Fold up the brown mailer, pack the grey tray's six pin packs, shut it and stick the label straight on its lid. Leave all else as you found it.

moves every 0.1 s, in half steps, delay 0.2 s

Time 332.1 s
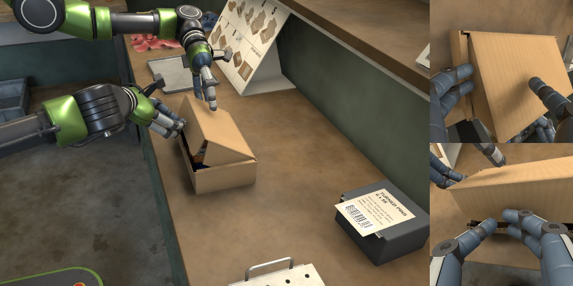C536 R478612420562565544542520411009t500486645i512510645m488514647e382570330 L497612438520581445519442421069t500544646i512457647m488458646e404557456

Ri500508504 L494524498508500502500
R503504503499498502500 L495526495517498505500
Ri500509504 L496528493527498507500
R504506501499500504500i500509503 L496528491531498508500
R504508501497500510500i500510503 L496530493529498508500i500494500
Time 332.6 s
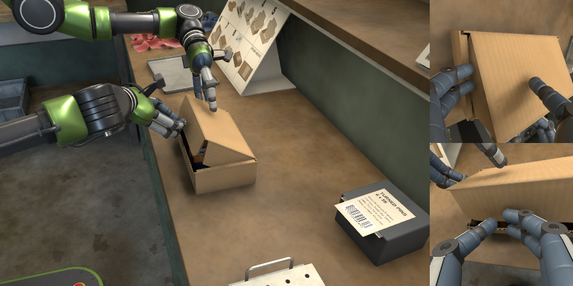C536 R478612420562565544542520411009t500486645i512510646m488514647e382570330 L497612438519583448520445419069t500544646i512457647m488458646e403558455

R504512501496500515500 L495528495525498509500
R503512503494500521500i500510503 L494528498521498508500
R505510503494500523500i500510503 L494528498519500507500
R503510503493500525500i500510503 L494528500517500505500i500496500m500467495
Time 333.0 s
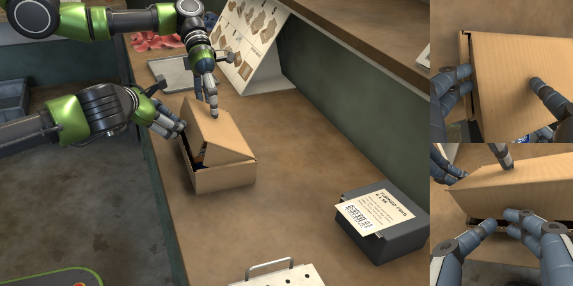C536 R478613420560567544542521412009t500486645i512511646m488514647e383570331 L498613437516591463523460411070t500544645i512456647m488458646e402559452

R504508501491500525500 L494526500517500505500
R502508501492500523500 L493526502517500505500m500466495
R502506501492500521500 L493526502517500505500i500497501
R500504500493500519500 L493526504517500505500i500498501
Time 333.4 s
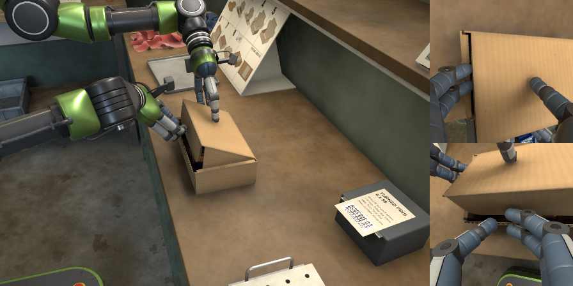C536 R478615420550576542539523411010t500486645i512514647m488514647e386570333 L498614436514595472524469408071t500545645i512455646m488457646e403559450

R500502500495500519500i500506502 L494524500515500504500t500496500i500502500m500501500
R498500499495500517500i500504501 L496520499515500504500t500485499i500510499m500532502
R499504498495500517500i500502501 L497520497515500504500t500472496i500520498m500543501
Ri500500499 Lt500464493i500525496m500537497
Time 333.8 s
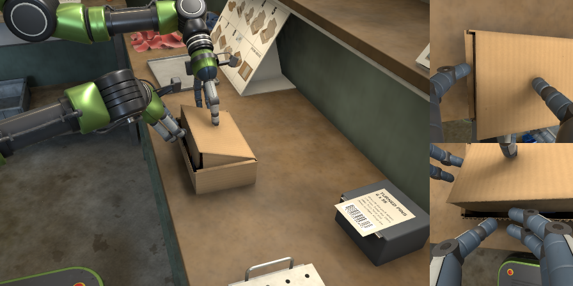C536 R478616421541582539537524410012t500486645i512518648m488514647e389570335 L498615436512597479525477406089t500548645i512453647m488431644e402559449

R498500499498500508500i500496499 L494522498511500505500t500470495i500517497m500522497
Ri500495499 Lt500481497i500516497m500518498
Ri500494499 Lt500496501i500511499m500513499
Ri500494498 Lt500503503i500506500m500509500
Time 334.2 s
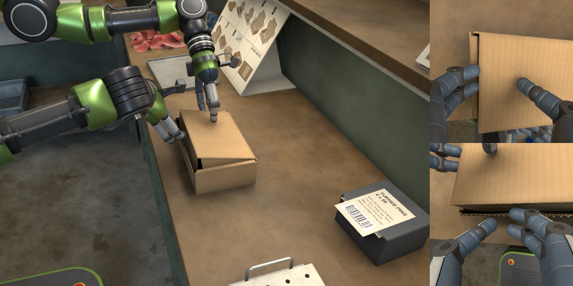C536 R477617420535586537535525409013t500486645i512519648m488514647e391570336 L498616437511598484526482405040t500523641i512467646m488466645e403559448

R502498499i500495498 L494514490502500501500t500506503i500503500m500506500
Lt500507503i500501500m500503501
Lt500508502i500498500m500501501
R501496496 Lt500509503i500497501m500500501
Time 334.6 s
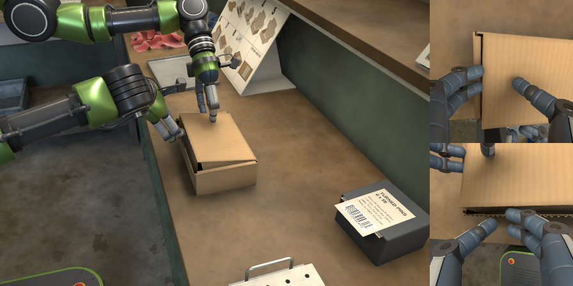C536 R477616420535586537534525409010t500486645i512513646m488514647e392570337 L498616437510599486526484405034t500522642i512471646m488470645e403559448

R501482488502500501500
R507466475503498503500 Lt500507502m500499501
R527456462507496506500i500501500 Li500498500
R550456453510496509500
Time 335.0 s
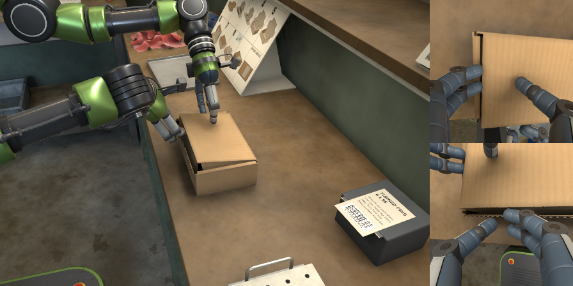C536 R477616420535586537534525409009t500486645i512511646m488514647e391570336 L498616437510599486526484405040t500526644i512469646m488469645e403559447

R570468461509496513500i500502501 Lt500505501
R578486473506496516500
R565510488502498515500
R545530495499498512500 L495510497
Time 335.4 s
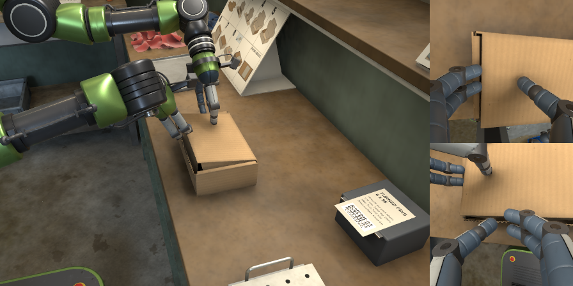C536 R483609414530586541535530411010t500486645i512512646m488514647e395570337 L498616437510599487526484405044t500529644i512468646m488468645e403559447

R521542499 L493490502i500498501
R507542498 L489466511
R499538498 L481444524498500491500t500505501i500496501m500496502
R496532499 L473432538498502483500t500512501i500491500m500489501
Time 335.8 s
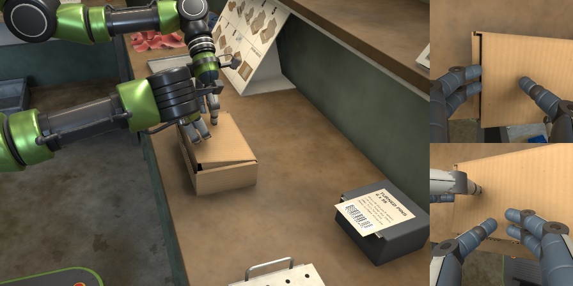C536 R492612413523588542534534412009t500486645i512513647m488512646e405568341 L498616437509599487526485405046t500532645i512468646m488468645e403559447

R496492499m500504502 L500512494499500502500
Rm500505502 Lt500507500
R500480500 Li500497500
Rm500501500
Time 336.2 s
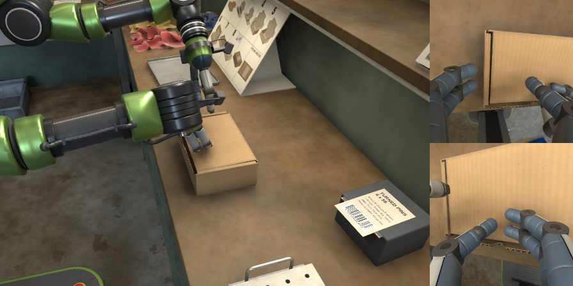C536 R492617413523588542534533412009t500486645i512513647m488511646e405568341 L495609440514598486525483405065t500542646i512460647m488460647e398561448

Rm500499500 L499502496
R496500499 L493492504501500496500
R494514500 L481476518500502485500
R494522498 L470460533498502475500
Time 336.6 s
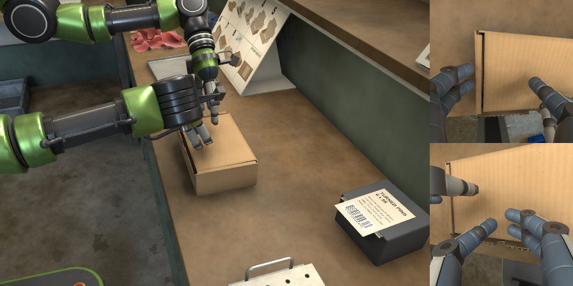C536 R492615413523588542534533412010t500486645i512513647m488514647e405568341 L498615437509599486526484405069t500544646i512457647m488457647e402559448

R496522499 L461448544499502467500
L458446549498504462500
Rm500501500 L455454546497504458500
Rm500503501 L458464541497504458500
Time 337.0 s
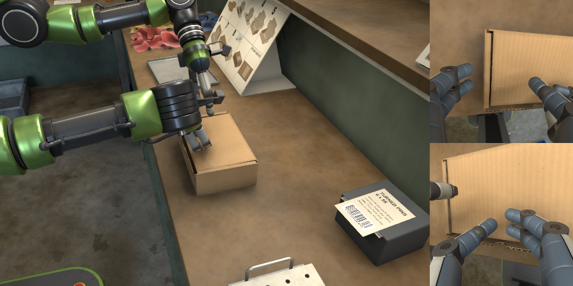C536 R492617413523588542534533412009t500486645i512513647m488512646e405568341 L494610441519597486523481405070t500544646i512457647m488457647e395563448

L469478529498502468500
Rm500504502
Rm500505502
hold
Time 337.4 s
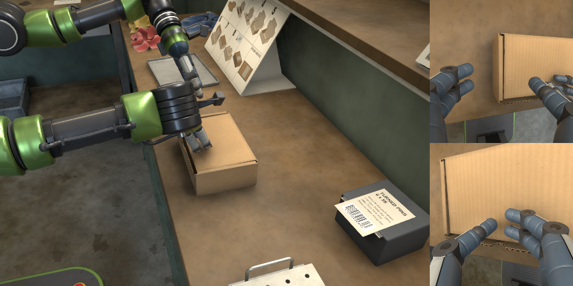C536 R492617412523588542534533412008t500486645i512513647m488510645e405568341 L489603448540590484517475404070t500544646i512457647m488457647e382567448

Rm500506503
hold
R498492499t500494500i500506500m500513503 L498500499
R502460494499496498500t500490500i500510500m500520502
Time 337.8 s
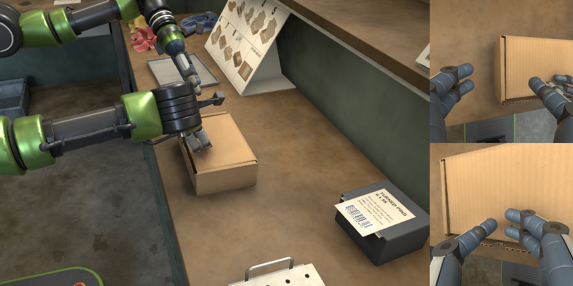C536 R492617412523588542534533412009t500486645i512513647m488510645e405568341 L488603449542589484516475404070t500544646i512457647m488457647e380567447

R510434484496490493500m500521502
R523434469490482483500
R532452457486474476500m500499499
R538476450482468473500m500494499
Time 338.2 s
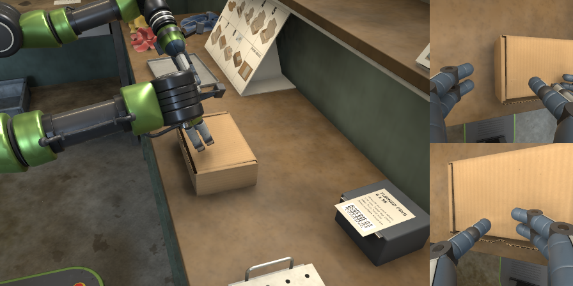C536 R493611411524588542537531413031t500477645i512522647m488528648e405568341 L488603449542589484516475404070t500544646i512457647m488457647e380567447

R541488447483464471500m500493499
R541492447483464471500
R542494445483464471500
R542496445481464470500
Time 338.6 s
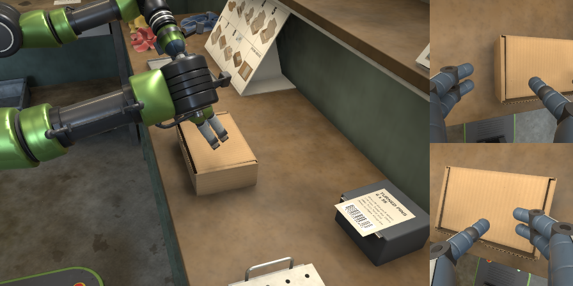C536 R499607404530587539555517418030t500476645i512523647m488524647e409567341 L488603449542589484516475404070t500544646i512457647m488457647e380567447

R542494445481464470500
R541494447481464470500
R541494447481466470500
R541496447481466470500
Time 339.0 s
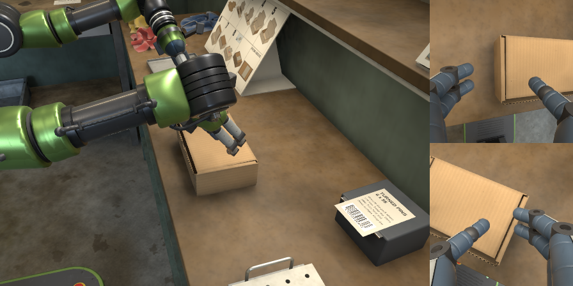C536 R506606395537585537572499430030t500476645i512523647m488523647e414566341 L488603449542589484516475404070t500544646i512457647m488457647e380567447

R542496445482466468500
R542496445482464468500
R542494445482464468500
R540496444481464470500
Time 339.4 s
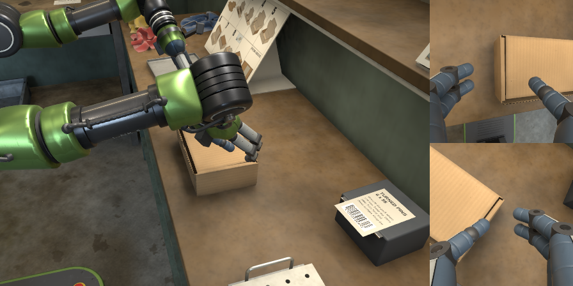C536 R513606387544582537582480446030t500476645i512523647m488523647e418565340 L488603449542589484516475404070t500544646i512457647m488457647e380567447

R542496445481464470500
R542494445481466470500
R542496445481466470500
R542496445481466470500
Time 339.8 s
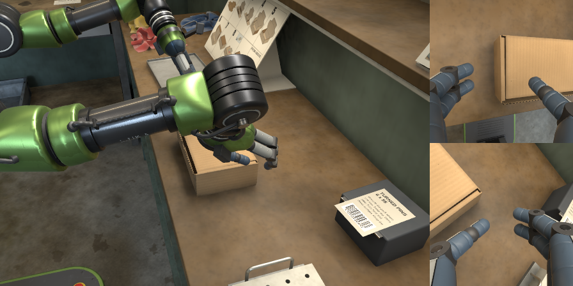C536 R520605378550578538586461466030t500476645i512523647m488523647e421563339 L488603449542589484516475404070t500544646i512457647m488457647e380567447

R542494445481464470500
R542494445482464468500
R542496445482464468500
R542496443482466468500
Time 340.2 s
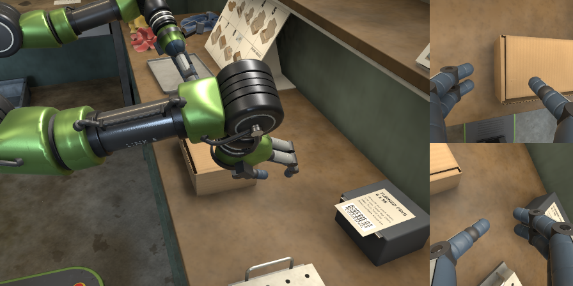C536 R527605369555573541583445487030t500476645i512523647m488523647e425562337 L488603449542589484516475404070t500544646i512457647m488457647e380567447

R542496445481466470500
R542496443481466470500
R542496445481466470500
R542496443482466468500
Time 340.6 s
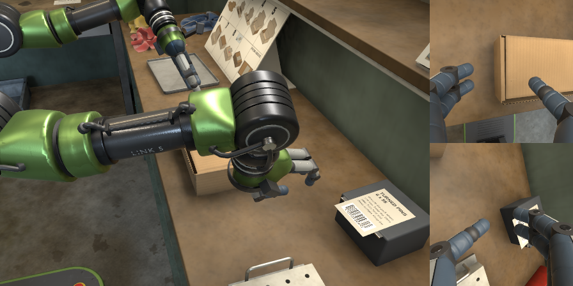C536 R534604361558567545573432508030t500476645i512523647m488523647e428561335 L488603449542589484516475404070t500544646i512457647m488457647e380567447

R542494445482464468500
R542496445482464468500
R538494450482468473500
R526496464487478480500
